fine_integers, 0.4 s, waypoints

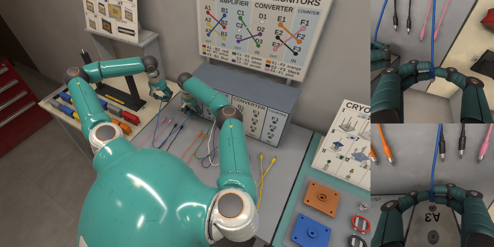R 531 192 48, 12 1 -99, -3 100 1, 3, tips 0 -11 129, 12 9 130, -12 10 131. L 495 343 113, 13 0 -99, -30 95 -4, 4, tips 0 12 129, 12 -9 130, -12 -10 131. Base. Camera -117 -289 868, 52 43 -74, 55 -83 -10
53116,19250,4840,-390,30247,181,335,0,-1138,12892,1151,851,12965,-1152,963,13056,49547,34282,11319,-4640,29763,-332,372,0,1155,12889,1152,-885,12983,-1151,-969,13071,0,0,0

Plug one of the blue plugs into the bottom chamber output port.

54529,19240,4930,-509,30192,119,0,0,31,12139,1151,-121,12379,-1152,-209,12415,49547,34277,11326,-4638,29764,-335,0,0,-104,12079,1151,109,12432,-1152,161,12340,0,8,-1
